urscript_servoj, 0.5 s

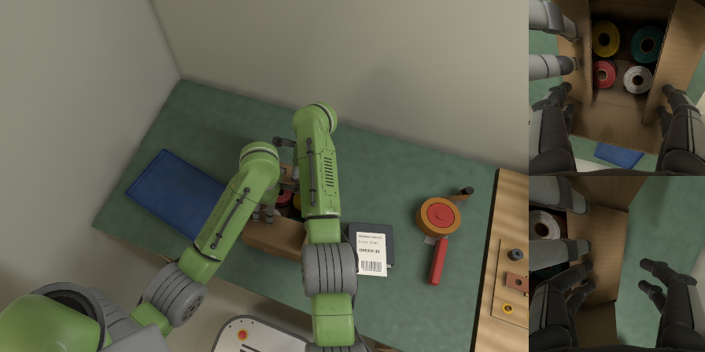R joints -23 34 48 20 44 -120 55, 622 47 1002, 6 8 -99, 98 16 7, 66, tips 18 -41 147, 18 41 147, -18 41 147, -18 -42 147. L joints -15 -22 93 44 47 -135 70, 505 100 1015, 15 2 -99, -98 -10 -15, 126, tips 18 72 147, 18 -73 147, -18 -73 147, -18 72 147. Torso joints 762. Base. Camera 183 -72 1901, 38 21 -90, 37 -93 -6
servoj([-0.4003, 0.5999, 0.8353, 0.3505, 0.7714, -2.0994, 0.9606]) # right
rq_move(122) # right
set_thumb([0.018, -0.041, 0.147]) # right
set_index([0.018, 0.041, 0.147]) # right
set_middle([-0.018, 0.041, 0.147]) # right
set_ring([-0.018, -0.042, 0.147]) # right
servoj([-0.2596, -0.3900, 1.6152, 0.7755, 0.8204, -2.3564, 1.2180]) # left
rq_move(0) # left
set_thumb([0.018, 0.072, 0.147]) # left
set_index([0.018, -0.073, 0.147]) # left
set_middle([-0.018, -0.073, 0.147]) # left
set_ring([-0.018, 0.072, 0.147]) # left
set_torso([0.762])
set_base([0.000, 0.000, 0.0000])

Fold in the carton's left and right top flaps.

servoj([-0.2975, 0.4880, 1.1250, 0.3130, 0.9569, -2.2409, 1.0887]) # right
rq_move(121) # right
set_thumb([0.019, -0.041, 0.147]) # right
set_ring([-0.018, -0.041, 0.147]) # right
servoj([-0.2260, -0.2232, 1.5194, 0.5730, 0.8897, -2.3749, 1.2233]) # left
set_thumb([0.018, 0.071, 0.148]) # left
set_ring([-0.018, 0.071, 0.148]) # left
set_base([0.000, 0.000, -0.0002])
